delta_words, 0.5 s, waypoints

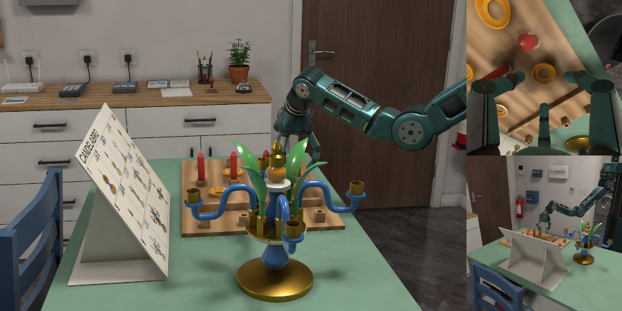R 151 483 1328, 0 100 0, 43 0 -90, 74, tips 0 -45 152, 39 23 152, -39 23 152. Base. Camera 571, 0 32 95, 100 1 0

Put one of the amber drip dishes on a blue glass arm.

R left 2 down 60 tipaway 0 open 1t500500500i501500500m500500500 B500500500
